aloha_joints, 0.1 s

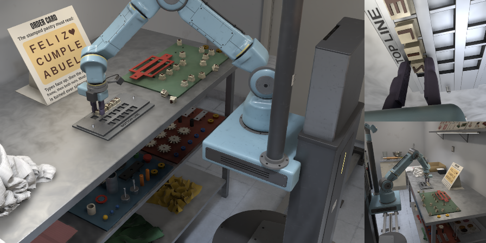R joints -18 46 21 91 -36 55 -57, 540 295 883, 0 -1 -100, -100 -1 0, 23. Torso joints 503. Base. Camera -457 1304 1739, 46 -70 -55, -84 -54 -1
[-0.319, 0.799, 0.371, 1.597, -0.631, 0.960, -0.988, 0.32, 0.503, 0.000, 0.000, 0.000]

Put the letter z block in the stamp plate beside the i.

[-0.317, 0.784, 0.375, 1.600, -0.629, 0.973, -0.994, 0.44, 0.503, 0.000, 0.000, 0.000]
